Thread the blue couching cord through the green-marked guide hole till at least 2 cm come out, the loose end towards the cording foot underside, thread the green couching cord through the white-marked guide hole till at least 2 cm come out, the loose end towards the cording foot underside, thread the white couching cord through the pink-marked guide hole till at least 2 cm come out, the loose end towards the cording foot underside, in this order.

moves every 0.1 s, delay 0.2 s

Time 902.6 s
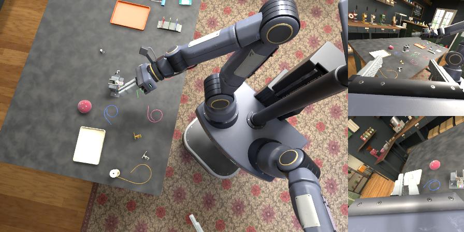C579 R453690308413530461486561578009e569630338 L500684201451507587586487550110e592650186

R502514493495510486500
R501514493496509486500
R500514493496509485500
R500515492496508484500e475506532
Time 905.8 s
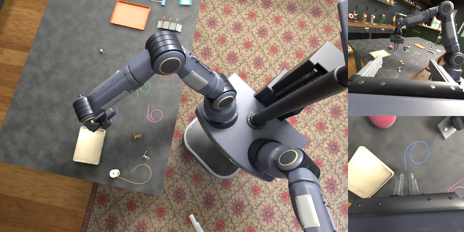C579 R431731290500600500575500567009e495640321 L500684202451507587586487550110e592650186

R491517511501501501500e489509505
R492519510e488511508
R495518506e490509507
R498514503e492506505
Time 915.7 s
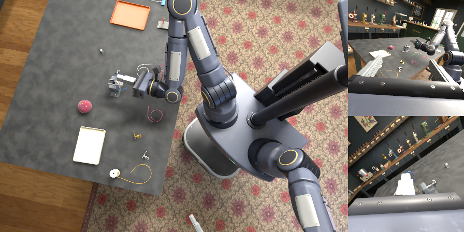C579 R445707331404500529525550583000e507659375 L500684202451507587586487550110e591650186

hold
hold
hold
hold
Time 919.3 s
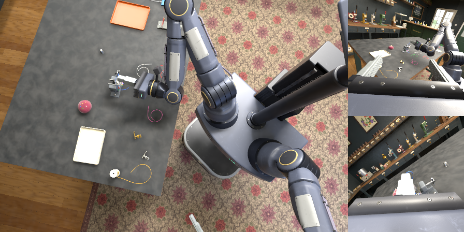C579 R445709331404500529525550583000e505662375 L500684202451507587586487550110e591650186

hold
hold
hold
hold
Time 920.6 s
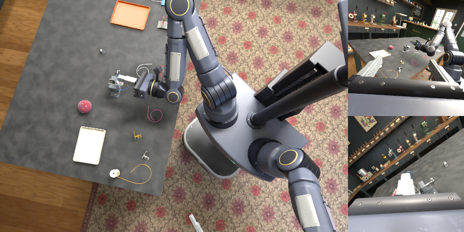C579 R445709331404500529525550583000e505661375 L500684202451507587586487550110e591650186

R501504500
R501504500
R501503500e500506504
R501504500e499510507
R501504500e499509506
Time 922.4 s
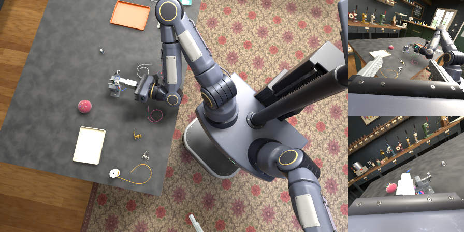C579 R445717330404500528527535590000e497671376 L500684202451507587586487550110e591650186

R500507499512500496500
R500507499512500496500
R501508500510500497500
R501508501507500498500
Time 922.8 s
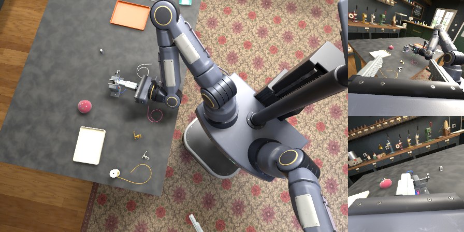C579 R444719329404500528528515595000e493671373 L500684202451507587586487550110e592650186

R501506501504500499500
hold
hold
hold
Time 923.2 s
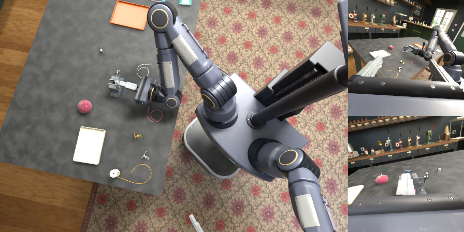C579 R444722330404500528528508596000e491672372 L500684202451507587586487550110e592650186

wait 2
R501500500500500500510
R501500500500500500509
R502501500
hold
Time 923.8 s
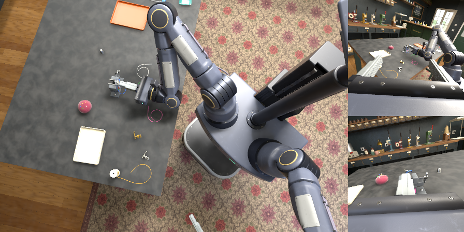C579 R444721330404500528528508596000e491672372 L500684202451507587586487550110e591650186

hold
hold
R506501499500500500506
R515501496
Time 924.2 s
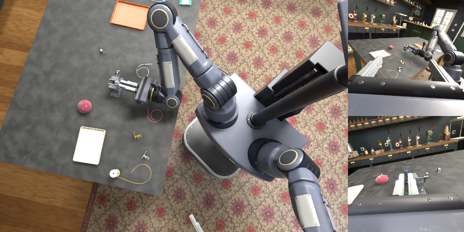C579 R444721330404500528528508596008e491672372 L500684202451507587586487550110e591650186

R518506490500499498522e484492477
R514510489500498497500e478466447
R509500498500500501500e487448431
R506492504500503503500e499457446
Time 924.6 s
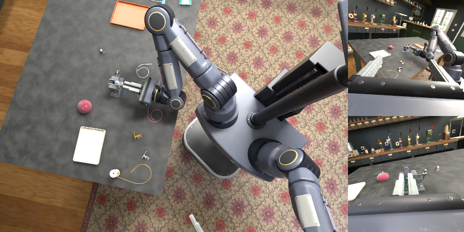C579 R449723327404502527527507596012e484668361 L500684202451507587586487550110e591650186

R505494504e503476470
R503500502e503487484
Re503492492
hold
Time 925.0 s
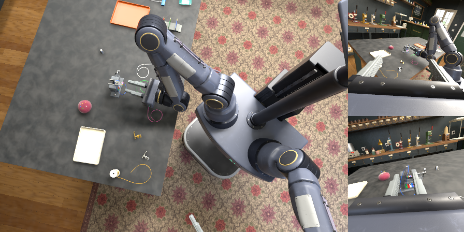C579 R452721327404500529528507596030e483657345 L500684202451507587586487549110e592650186

hold
hold
R502492502500507500480
R503483504500515499500
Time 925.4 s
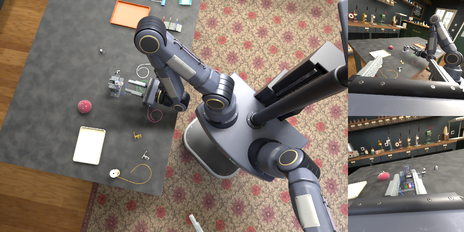C579 R452721327404500529529507595030e483657345 L500684201451507587586487550110e592650186

R505482504501518499500
R505485504501518498500
R505487504500517498500e515481489
R506488504499517497500e519479488
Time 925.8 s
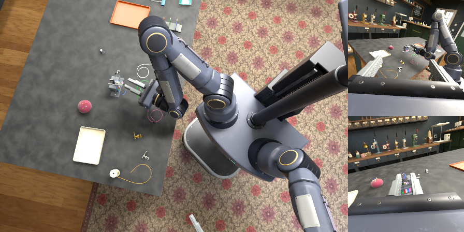C579 R453714329414502551551506586010e487650340 L500684201451507587586487550110e591650186

R506491503496516494500e525476491
R506493502494514492500e528476497
R506494502492513491500
R506495502491513491500
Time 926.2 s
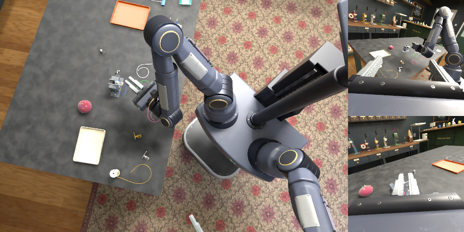C579 R455709330429511570570504571010e496642337 L500684201451507587586487549110e592650186

R506495502491512491500
R506496501490512491500
R507496501489512492500
R507496500489511493500
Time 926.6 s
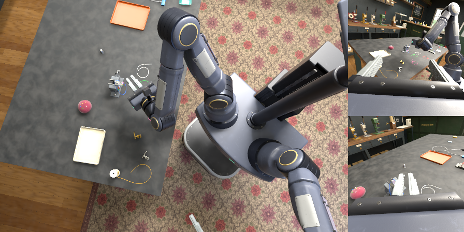C579 R457707330446531579583503556010e506636338 L500684201451507587586487549110e592650186

R507496500488510493500
R508496499487510493500
R508497499487510493500
R508498498486509494500
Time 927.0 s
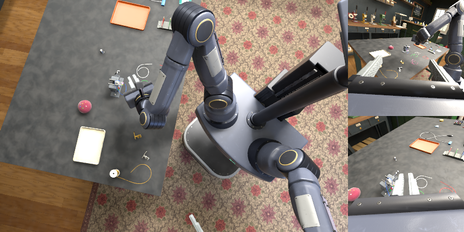C579 R460705330464550578591502541010e516632338 L500684201451507587586487549110e592650186

R510499497486509495500
R511501497486509495500
R510505497485508495500
R510508496484507496500
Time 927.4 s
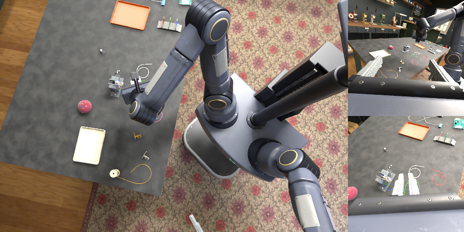C579 R464704329479568570596501528010e524629338 L500684201451507587586487549110e592650186

R508510496484506496500
R507512496483505496500
R506513496482503497500
R505512495483500497500
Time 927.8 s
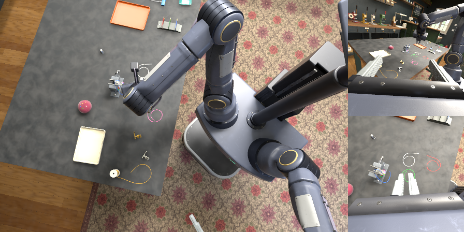C579 R467708327489583555598500520010e530627337 L500684201451507587586487549110e592650186

R504512495483499497500
R504513496483500497500
R504514496483500497500
R503514496482500497500
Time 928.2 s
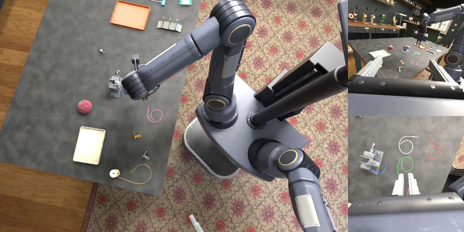C579 R469714324495596528598500518010e538626335 L500684201451507587586487549110e592650186

R503513496484500497500
R502512497487500498500
R502511497489500498500e497502509
R502507498e498502510
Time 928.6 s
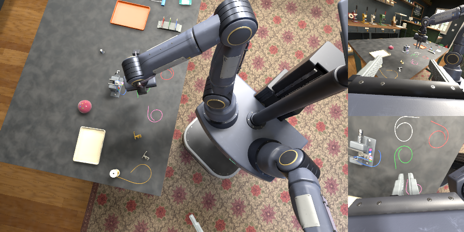C579 R469719323499600505598500518010e538626335 L500684201451507587586487549110e592650186

R501503500498500500500
R501501501
hold
R501503503
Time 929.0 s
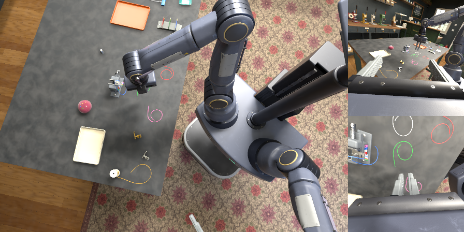C579 R470721322500600499598501518010e538626337 L500684201451507587586487550110e592650186

R499512512500502501500
R497522519500504501500
R496530522500506502500
R497532521501507502500
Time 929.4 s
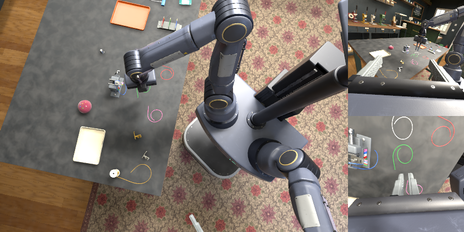C579 R469726327499600499599501515010e535627337 L500684201451507587586487550110e592650186

R499529514501505501500
R499522507500502501500
R500517503500501501500
R501512502
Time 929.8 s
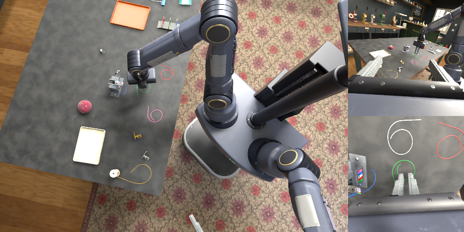C579 R468738333497600500600503508010e527628337 L500684201451507587586487550110e592650186

R501508501
R501506500
R501505500
R501504500
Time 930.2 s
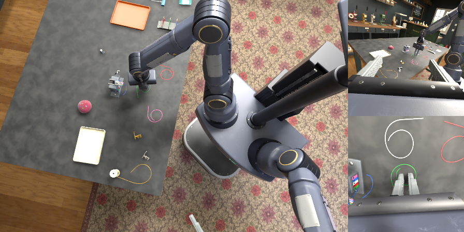C579 R467742333497600500600503507010e524629338 L500684201451507587586487550110e592650186

hold
hold
R504502501
R508502501
R514502501
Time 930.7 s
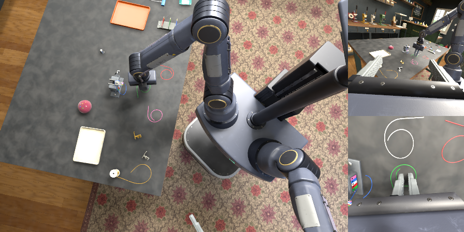C579 R468742333496600500600504508010e524629338 L500684201451507587586487550110e591650186

R517502501
R520502502
R520502502
R517502502
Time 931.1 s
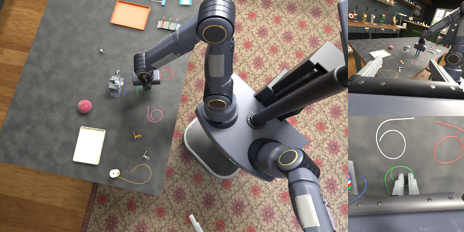C579 R473742334496600500600504508010e529627337 L500684201451507587586487549110e592650186

R513501501
R507497500
R500491498
R495487493500499500500
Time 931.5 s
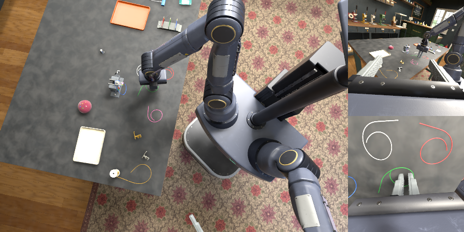C579 R479742334497600500600503507010e534627337 L500684201451507587586487549110e592650186

R491485489500497499500
R488483484500495498500
R485483480500494498500
R486487480500494499500
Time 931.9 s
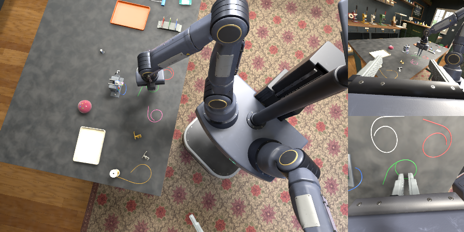C579 R475735329498600500599502512010e535627337 L500684201451507587586487550110e591650186

R489493484500496499500
R494497491500498499500
hold
hold
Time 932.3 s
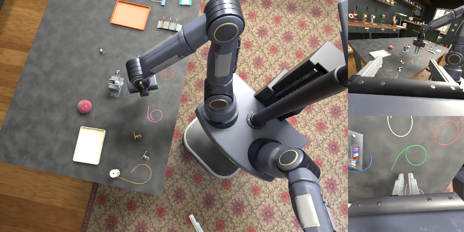C579 R470731322500600500598500518010e531627338 L500684201451507587586487550110e592650186

hold
hold
R498503505500507500500
R496505509500514500500
R496506510500517500500
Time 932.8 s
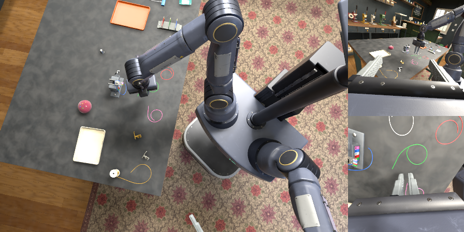C579 R470731322500600500599500517010e531627338 L500684201451507587586487550110e592650186

R497505508500517500500
R497505507500517501500
R497505507501517501500
R497505507501516500500
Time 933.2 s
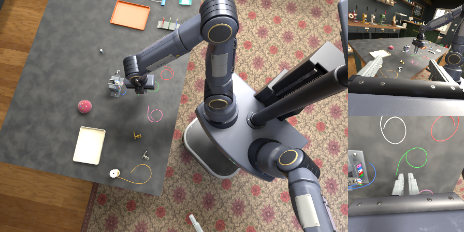C579 R467733327500600500599500488010e528628338 L500684201451507587586487550110e592650186

R497505508500517500500
R497506508500517500500
R497508507500516500500
R497511507500512500500
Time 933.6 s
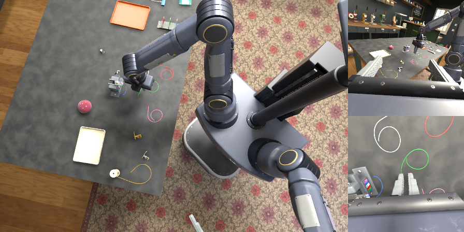C579 R466735330500600501593500463010e526628338 L500684201451507587586487550110e592650186

R497513506500508500500
R499512504
R500510502
R501508501
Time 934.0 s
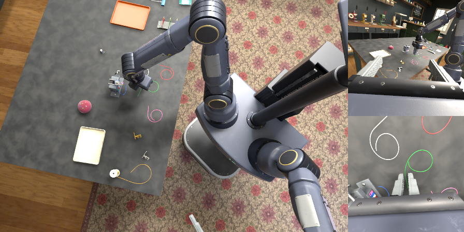C579 R464740332501600501587499451010e521630338 L500684201451507587586487550110e592650186

R501506500
R501504500
R501503500
hold
